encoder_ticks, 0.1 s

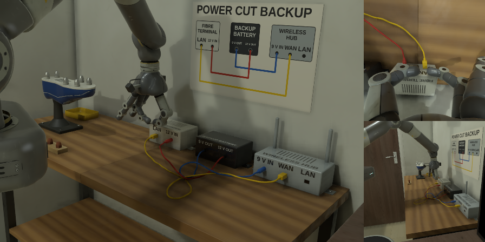R joints -35 53 5 74 -23 60 -82, 596 419 74, 4 0 -100, -32 95 -1, 15, tips 0 -22 156, 30 121 160, 0 16 157, -30 120 161. Torso joints 730. Base. Camera 33 -680 437, 51 82 -27, 86 -52 3
1647,2653,2108,2891,1784,2727,1119,15,0,-22,156,30,121,160,0,16,157,-30,120,161,730,0,0,2048

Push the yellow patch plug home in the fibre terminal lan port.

1644,2659,2109,2893,1787,2709,1130,24,0,-25,157,30,125,157,0,22,160,-30,125,156,730,0,0,2048
